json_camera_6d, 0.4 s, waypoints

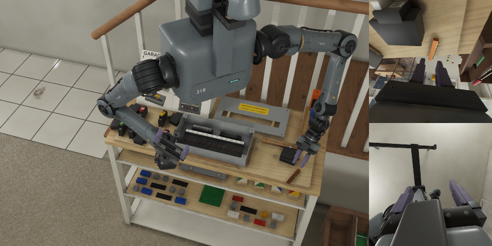R -41 62 1412, 13 -39 -91, 86 51 -10, 94. L 528 184 1932, -33 87 36, 75 48 -46, 28. Base. Camera 1625, -3 -69 -72
{"right": {"position": [-0.041, 0.062, 1.412], "rotation": [-0.502, 0.769, -0.395, 0.856, 0.508, -0.098], "gripper": 0.094}, "left": {"position": [0.528, 0.184, 1.932], "rotation": [0.570, -0.114, 0.814, 0.751, 0.475, -0.459], "gripper": 0.028}, "base": [0.000, 0.000, 0.000]}

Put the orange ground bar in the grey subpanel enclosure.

{"right": {"position": [-0.041, 0.062, 1.412], "rotation": [-0.502, 0.769, -0.396, 0.856, 0.508, -0.098], "gripper": 0.094}, "left": {"position": [0.533, 0.195, 1.941], "rotation": [0.582, -0.103, 0.806, 0.743, 0.470, -0.476], "gripper": 0.028}, "base": [0.000, 0.000, 0.000]}
